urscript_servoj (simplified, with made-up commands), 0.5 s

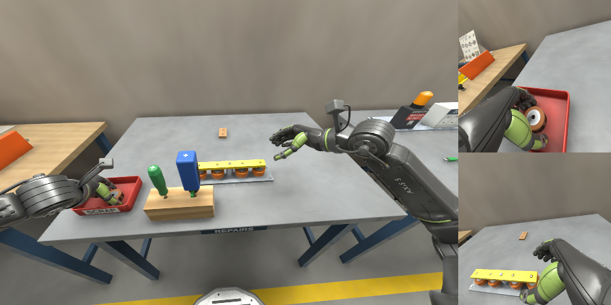R joints 39 58 -19 124 -110 66 -107, 473 -179 158, 12 74 -67, 99 -16 1, 73, tips 15 3 124, 21 90 125, 4 91 125, -12 91 122, -28 92 108. L joints 100 85 -109 132 45 -72 103, 422 353 22, 18 -19 -97, -75 -66 -1, 62, tips 15 -8 124, 21 -86 126, 4 -84 125, -12 -87 122, -27 -88 109. Torso joints 303. Base. Head -4 41. Camera 105 -5 461, 76 -5 -65, -7 -100 0
right: servoj([0.6845, 1.0202, -0.3358, 2.1689, -1.9152, 1.1482, -1.8719])
right: rq_move(61)
right: set_thumb([0.015, 0.003, 0.124])
right: set_index([0.021, 0.090, 0.125])
right: set_middle([0.004, 0.091, 0.125])
right: set_ring([-0.012, 0.091, 0.122])
right: set_little([-0.028, 0.092, 0.108])
left: servoj([1.7454, 1.4755, -1.8971, 2.3078, 0.7855, -1.2583, 1.8019])
left: rq_move(89)
left: set_thumb([0.015, -0.008, 0.124])
left: set_index([0.021, -0.086, 0.126])
left: set_middle([0.004, -0.084, 0.125])
left: set_ring([-0.012, -0.087, 0.122])
left: set_little([-0.027, -0.088, 0.109])
set_torso([0.303])
set_base([0.000, 0.000, 0.0000])
set_head([-0.0684, 0.7082])

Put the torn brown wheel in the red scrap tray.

right: set_ring([-0.012, 0.091, 0.121])
left: servoj([1.8418, 1.4907, -1.7741, 2.3272, 0.9647, -1.3799, 1.7010])
left: rq_move(87)
left: set_thumb([0.015, -0.007, 0.124])
left: set_middle([0.004, -0.086, 0.125])
left: set_ring([-0.012, -0.086, 0.122])
